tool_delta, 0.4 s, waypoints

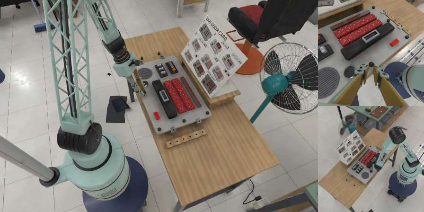R -103 947 767, 37 92 -16, -41 0 -91, 18. Base. Camera 1036, 0 82 57, 100 0 0

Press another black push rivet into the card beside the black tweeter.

R498501502500501500490 B500500500
